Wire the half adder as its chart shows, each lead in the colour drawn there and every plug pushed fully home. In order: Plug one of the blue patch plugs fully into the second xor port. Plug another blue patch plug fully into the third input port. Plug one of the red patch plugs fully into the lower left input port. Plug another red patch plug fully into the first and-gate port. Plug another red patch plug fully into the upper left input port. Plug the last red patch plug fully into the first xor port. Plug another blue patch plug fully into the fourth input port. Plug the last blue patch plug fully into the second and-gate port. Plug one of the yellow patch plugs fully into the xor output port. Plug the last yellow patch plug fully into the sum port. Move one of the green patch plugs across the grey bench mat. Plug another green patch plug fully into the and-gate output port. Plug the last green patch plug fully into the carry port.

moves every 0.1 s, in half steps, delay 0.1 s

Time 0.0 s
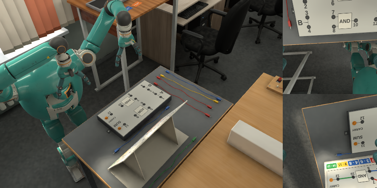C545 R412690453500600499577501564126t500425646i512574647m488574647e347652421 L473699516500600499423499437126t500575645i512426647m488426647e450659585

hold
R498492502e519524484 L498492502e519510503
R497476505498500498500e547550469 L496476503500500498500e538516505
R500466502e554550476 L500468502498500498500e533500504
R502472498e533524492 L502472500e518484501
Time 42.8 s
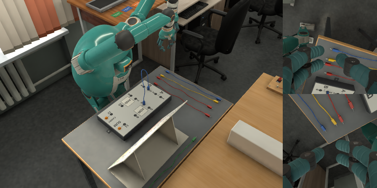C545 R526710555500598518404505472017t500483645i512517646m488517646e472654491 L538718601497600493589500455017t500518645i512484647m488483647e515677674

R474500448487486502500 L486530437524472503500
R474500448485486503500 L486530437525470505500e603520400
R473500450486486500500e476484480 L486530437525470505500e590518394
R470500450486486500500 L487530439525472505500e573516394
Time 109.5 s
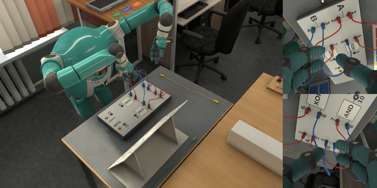C545 R476712492520594526406511534016t500483645i512516646m488517646e398673444 L510712527474594479537490408017t500517645i512483647m488483646e522673612

hold
hold
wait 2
L500502500
L501504501
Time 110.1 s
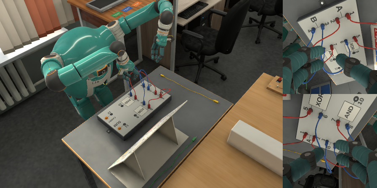C545 R476710491519595525406510533016t500483645i512516646m488517646e399672445 L510710526476595480536490407017t500517645i512483647m488483646e522672611

hold
hold
hold
B502502503
B506507512
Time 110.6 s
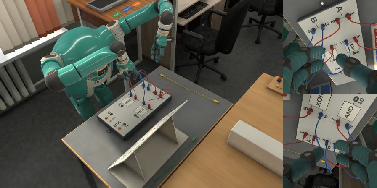C545 R476710491519595525406510533016t500483645i512516646m488517646e399672445 L510711526476595480536490407017t500517645i512483647m488483646e522672611

B511515525
B516523537
B520528546
B522531551
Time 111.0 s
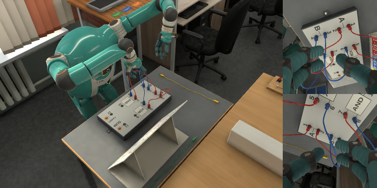C545 R488710498518595526404511526016t500483645i512516646m488517646e415672447 L520710535477595479542490410017t500517645i512483647m488483646e526672621

B523533553
B523532552
B520528547
B516523538
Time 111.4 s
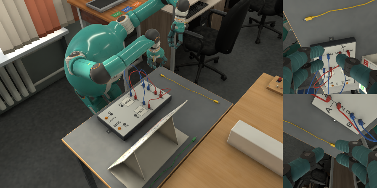C545 R516710518513595528401510510016t500483645i512516646m488517646e451672456 L541711560481595475556490418017t500517645i512483647m488483646e533672645

B512516527
B506508514
hold
L496498495
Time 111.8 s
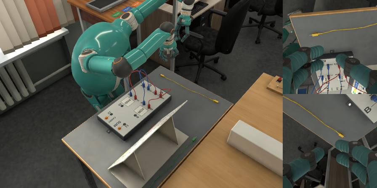C545 R529710531510595529401510501016t500483645i512516646m488517646e470672463 L551711575483595473563490423017t500517645i512483647m488483646e534672659

hold
hold
hold
hold
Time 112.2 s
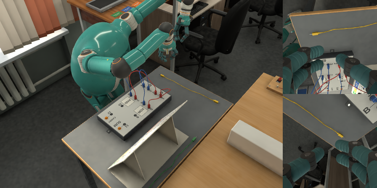C545 R528710530510595529401510502016t500483645i512516646m488517646e469672462 L549710574483595474563490423017t500517645i512483647m488483646e534672658

hold
R493500499496506502500 L504504485505508497500
R489500501495514503500 L510510471511518495500
R484500499493520503500 L514516460514526491500
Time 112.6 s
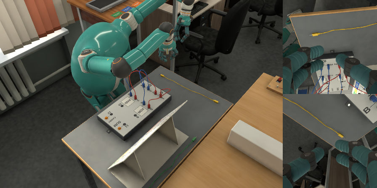C545 R528710530510595528401510503016t500483645i512516646m488517646e469671463 L550711573483595475561491421017t500517645i512483647m488483646e535672656

R481500498492522506500 L516518455514530489500
R480500501490524507500 L515518453516530488500
R480500501490524507500 L515518453516530488500
R480500501490524507500 L514518451515532486500
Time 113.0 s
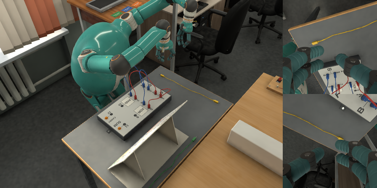C545 R524710530510597521402506519016t500483645i512516646m488517646e468667464 L553715563486599490542496409017t500517645i512483647m488483646e541671641

R480500501491524509500 L514518451513532485500
R480500501491522509500 L515518453512532483500
R480500501493522508500 L516520455511530481500
R480500501493524508500 L517522456509530482500
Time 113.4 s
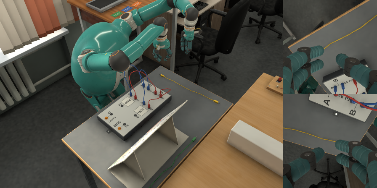C545 R519710530507599512407503536016t500483645i512516646m488517646e467664466 L557719553497600503519503402017t500517645i512483647m488483646e543671625

R480498501494524510500 L517522456509532482500
R480500501494524510500 L518522458508532480500e495498453
R482500500494524510500 L518524460507530481500e494498461
R481500502494524510500 L519524462507530481500
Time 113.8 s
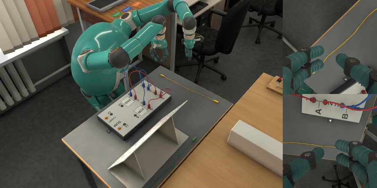C545 R515710530502600506415499553016t500483645i512516646m488517646e467661468 L561724544512599509495510401017t500517645i512483647m488483646e543672613

R482502500494522512500 L520526464506532480500
R482500500494522512500 L520526464501532479500
R482500500496524511500 L521528465501532479500
R482500500496524511500 L522528467501530479500
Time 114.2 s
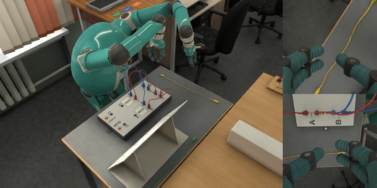C545 R511711530495600502426495567016t500483645i512516646m488517646e467659470 L566729535528596508473516405017t500517645i512483647m488483646e542673606

R482500500496524511500 L522528467499530480500
R482500500496524511500 L523530469499532480500
R482500500497522512500 L524530471497532479500
R482500500499522512500 L525530473495532480500
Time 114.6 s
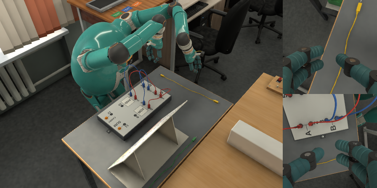C545 R506711530487599501441492580016t500483645i512516646m488517646e467657471 L571736528544590500454522414017t500517645i512483647m488483646e543676603

R482500500499524512500 L525530474495532480500
R482502500499524512500 L525532474495530480500
R482502500499524512500 L526534472492530479500
R481500498501524511500 L526536472490532480500
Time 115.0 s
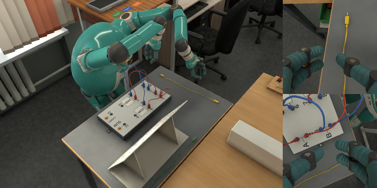C545 R502711530478598503457488589016t500483645i512516646m488517646e466657470 L577742521555582485438527426017t500517645i512483647m488483646e545681604

R483500497501524511500 L527538474489532483500
R484500499502524513500e491496495 L527542474489530481500
R482502500502522513500 L527546474489528481500
R484502499503520510500 L522552476488522484500
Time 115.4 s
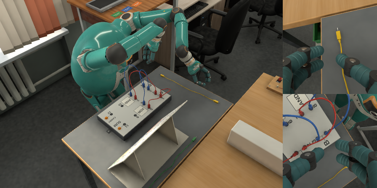C545 R498711529471595509476484596016t500483645i512516646m488517646e464657469 L583751514560572465427532440017t500517645i512483647m488483646e547688607

R488500497503518507500 L517556481489516487500e506544504
R490500498501512506500 L509552487491508491500e504538494
R493500499500508504500 L504538489495502494500
L501522497496500497500
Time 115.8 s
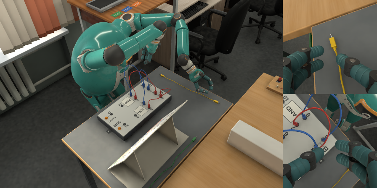C545 R495711529466593514489481598016t500483645i512516646m488517646e462657467 L586762510561563452423535447017t500517645i512483647m488483646e548697608

L500506500
L500500500500500500500
hold
L502502499
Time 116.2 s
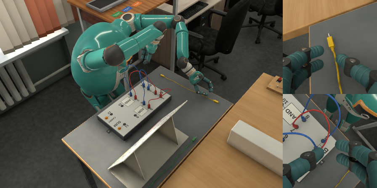C545 R495711529466593515491481598016t500483645i512516646m488517646e462657467 L586765509562562451423536447017t500517645i512483647m488483646e548700607

L510504489
L522508476
L531512467
L534516464
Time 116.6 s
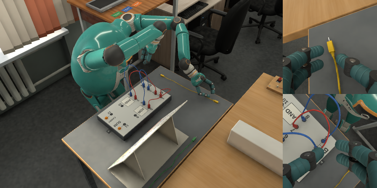C545 R495711529466593515491481598016t500483645i512516646m488517646e462657467 L590766506562562452423536447017t500517645i512483647m488483646e548701604

L528520471
L520524481
L509524491
L503522496
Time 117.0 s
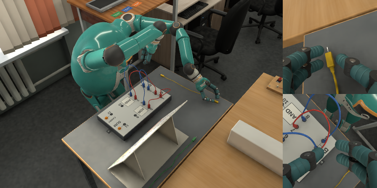C545 R495711529466593515491481598016t500483645i512516646m488517646e462657467 L595771500562562452423536447017t500517645i512483647m488483646e546705597

hold
hold
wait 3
L498500501t500501501
hold
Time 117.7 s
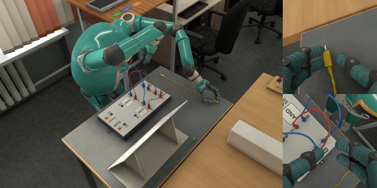C545 R495711529466593515491481598016t500483645i512516646m488517646e462657467 L595773500562562452423536447017t500517645i512483647m488483646e546707596

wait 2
L500502500t500495500i500505500m500504500
hold
L500504500t500495500i500505500m500505500
L500504500t500495500i500505500m500505500
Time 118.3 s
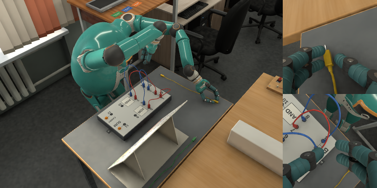C545 R495711529466593515491481598016t500483645i512516646m488517646e462657467 L595773500562562452423536447011t500514646i512486647m488486646e546708597

Lt500495500i500505500m500505500
L501504502t500500499i500505500m500499500
L501504502t500501500i500506500
Lt500489495i500507496m500510496
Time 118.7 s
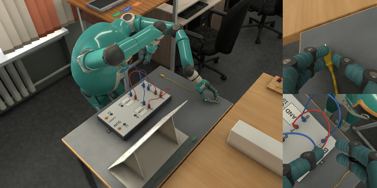C545 R494711529466593515491481598016t500483645i512516646m488517646e462657467 L595773500562561451423536447004t500511646i512492647m488487647e546708597

Lt500478489i500514492m500520492
L500500500t500471482i500519488m500526487
L500496500t500477486i500513492m500525488
L500486500t500480488i500510494
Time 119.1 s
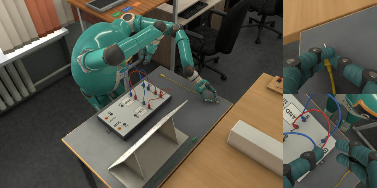C545 R494711529466593515491481598016t500483645i512516646m488517646e462657467 L595774500562562452423536447000t500506644i512500643m488486647e546708597

L499464503t500486493i500505498m500521491
R502502504501502502500 L497444508501500502500t500492497i500501500m500516494
R518516514503508507500 L495434531507494510500i500501500
R537530526504514513500 L497436555513488518500
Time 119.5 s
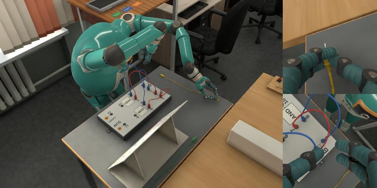C545 R495711529466593515492481598016t500483645i512516646m488517646e462657467 L594767501562562452423536447000t500507644i512500643m488486647e546703599

R555544536506518517500 L500444569517486521500t500489495m500517493e501432535
R566552544509522518500 L502452577518484524500t500486492i500505497m500519491
R566554546511524519500 L502458577517484525500t500483491i500507496m500521490
R564558545512524521500 L501462575515484526500t500481489i500509495m500524489
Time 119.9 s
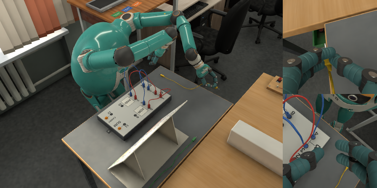C545 R506720537457587525507476597016t500483645i512516646m488517646e474664473 L594754515556575466424531443000t500507644i512500643m488487647e547689607

R563562543511522519500 L501462575516484528500t500479488i500511494m500526487
R560564542512520516500 L501462575516484528500t500476485i500512492m500528485
R554570538512518516500 L499462576513484527500t500477486i500512493
R548578535512514516500 L494462574513484527500t500477486m500529485
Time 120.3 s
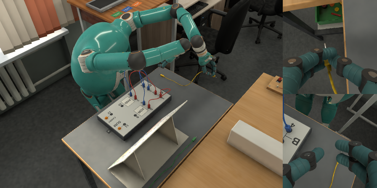C545 R519733547450577540527470591016t500483645i512516646m488517646e487678482 L595746533543588481426523436000t500506644i512502642m488487647e547683615

R538584528511510514500 L489460570514484529500
R526588521511506510500 L485456565511484528500
R519582515508504507500 L481460558510484524500
R512570512505502506500 L481468547508488521500
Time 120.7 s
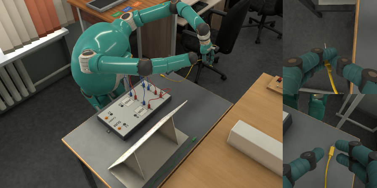C545 R528751554445566551538466586016t500483645i512516646m488517646e494697491 L592737549525597494431514429000t500506644i512502642m488487647e546678621

R508552507504500505500 L485474534506492517500
R506536504504500503500 L489482523503494512500t500479488i500509495m500528486
R504518503 L493490512503496505500t500485493i500505498m500523489
R501506502 Lt500491496i500501500m500519492
